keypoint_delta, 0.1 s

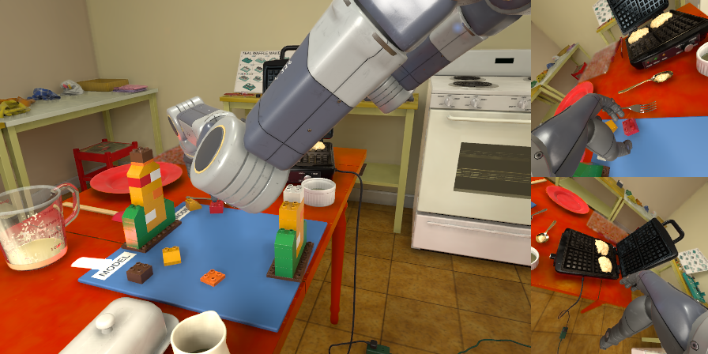R 356 175 1102, 0 100 0, -78 0 62, 96, tips 15 -12 123, 21 106 124, 4 106 125, -13 107 122, -28 104 102. L -131 343 824, 7 100 6, 14 5 -99, 45, tips 15 -17 124, 24 -76 125, 7 -76 125, -10 -40 66, -21 -39 60. Base. Camera 414, -1 35 94, 100 2 0

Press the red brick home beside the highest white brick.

R500500500500500500500500500t500500500 L504513520482499490492503491t500501500i500500500m501500500r500500500l500500500
